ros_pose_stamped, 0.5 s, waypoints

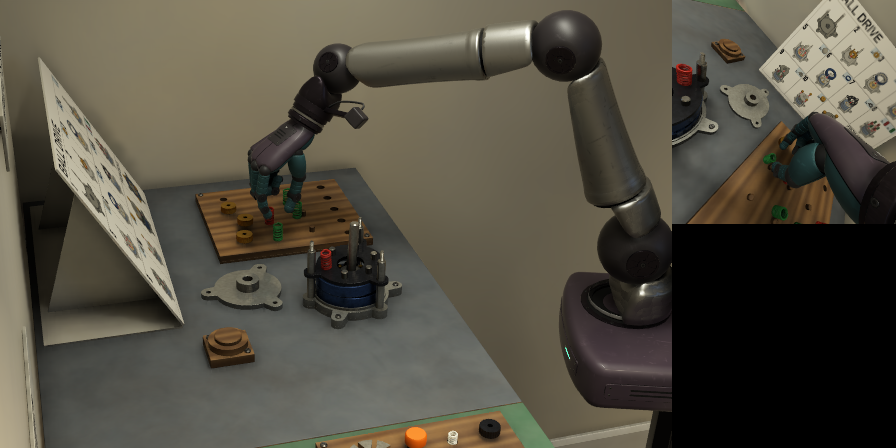R 618 -22 57, 0 -1 -100, 82 57 -1, 11, tips 15 28 124, 15 66 126, 6 43 74, -10 40 66, -21 39 59. Base. Camera 454 1466 844, 4 -88 -48, -100 -6 3
pose: {position: {x: 0.6178, y: -0.0220, z: 0.0571}, orientation: {x: 0.462, y: 0.887, z: -0.005, w: 0.002}}
gripper: {position: 0.0114}
thumb: {thumb_x: 0.0152, thumb_y: 0.0279, thumb_z: 0.1244}
index: {index_x: 0.0151, index_y: 0.0656, index_z: 0.1258}
middle: {middle_x: 0.0062, middle_y: 0.0431, middle_z: 0.0740}
ring: {ring_x: -0.0102, ring_y: 0.0401, ring_z: 0.0658}
little: {little_x: -0.0215, little_y: 0.0391, little_z: 0.0593}
base: {forward: 0.0000, left: 0.0000, turn_left: 0.000}

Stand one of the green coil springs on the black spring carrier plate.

pose: {position: {x: 0.6176, y: -0.0207, z: 0.0359}, orientation: {x: 0.462, y: 0.887, z: 0.001, w: 0.001}}
gripper: {position: 0.0158}
thumb: {thumb_x: 0.0152, thumb_y: 0.0249, thumb_z: 0.1243}
index: {index_x: 0.0151, index_y: 0.0686, index_z: 0.1258}
middle: {middle_x: 0.0061, middle_y: 0.0432, middle_z: 0.0742}
ring: {ring_x: -0.0103, ring_y: 0.0403, ring_z: 0.0655}
little: {little_x: -0.0211, little_y: 0.0393, little_z: 0.0585}
